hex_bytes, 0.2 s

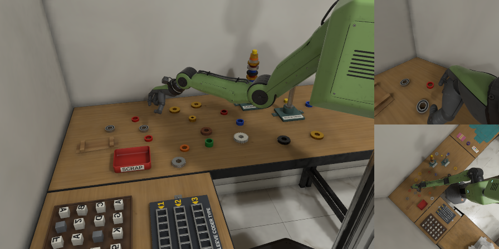R -159 619 1030, -47 85 -23, -45 0 89, 34, tips 16 14 109, 16 80 110, 6 44 74, -10 40 66. Base. Camera 704, -1 56 83, 100 2 0

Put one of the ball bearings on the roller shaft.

7BC80086E800800800A53800800800800800800800800800800800800800800800
